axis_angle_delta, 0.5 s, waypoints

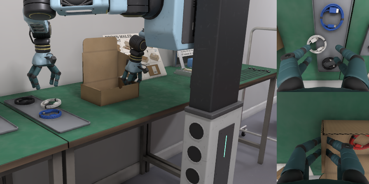R 427 -111 47, 20 0 -98, 1 100 0, 3, tips 19 -8 130, 19 11 130, -19 10 131, -19 -9 130. L 505 309 108, 0 -1 -100, 3 100 -1, 61, tips 19 39 131, 19 -38 131, -19 -38 131, -19 38 131. Base. Camera -609 901 426, 67 -69 -27, -71 -70 3

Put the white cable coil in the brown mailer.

right position: 0.0 0.0 0.0; gripper: 0.0; thumb: 0.0 1.9 -1.0; index: 0.0 -3.1 -1.9; middle: 0.0 -3.3 -2.1; ring: 0.0 3.1 -2.1
left position: 0.2 0.3 -0.4; gripper: 6.2; thumb: 0.0 0.0 0.0; index: 0.0 -0.1 0.0; middle: 0.0 -0.1 0.0; ring: 0.0 0.1 0.0
base: 0.0 0.0 0.0
